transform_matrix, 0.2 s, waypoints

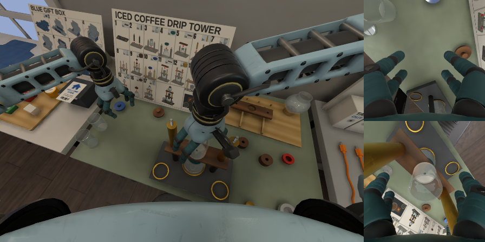R 277 -47 977, -1 1 -100, -50 86 1, 112, tips 18 -64 131, 19 64 131, -19 64 131, -19 -64 131. L 463 240 892, 0 0 -100, 71 -71 0, 62, tips 19 39 131, 19 -39 131, -19 -39 131, -19 39 131. Base. Head 0 58. Camera 122 1 1335, 53 0 -85, 0 -100 0
right matrix: -0.864 -0.504 -0.006 0.277 -0.504 0.864 0.006 -0.047 0.002 0.008 -1.000 0.977; gripper: 0.112; thumb: 0.018 -0.064 0.131; index: 0.019 0.064 0.131; middle: -0.019 0.064 0.131; ring: -0.019 -0.064 0.131
left matrix: 0.706 0.708 0.002 0.463 0.708 -0.706 -0.004 0.240 -0.001 0.004 -1.000 0.892; gripper: 0.062; thumb: 0.019 0.039 0.131; index: 0.019 -0.039 0.131; middle: -0.019 -0.039 0.131; ring: -0.019 0.039 0.131
base: 0.000 0.000 0.000
head: 0.001 1.012

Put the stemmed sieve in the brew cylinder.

right matrix: -0.864 -0.504 -0.006 0.279 -0.504 0.864 0.006 -0.049 0.002 0.008 -1.000 1.001; gripper: 0.088; thumb: 0.018 -0.051 0.131; index: 0.019 0.052 0.131; middle: -0.019 0.051 0.131; ring: -0.019 -0.051 0.131
left matrix: 0.706 0.708 0.002 0.463 0.708 -0.706 -0.003 0.240 -0.001 0.003 -1.000 0.891; index: 0.019 -0.040 0.131
base: 0.000 0.000 -0.001
head: -0.001 1.010
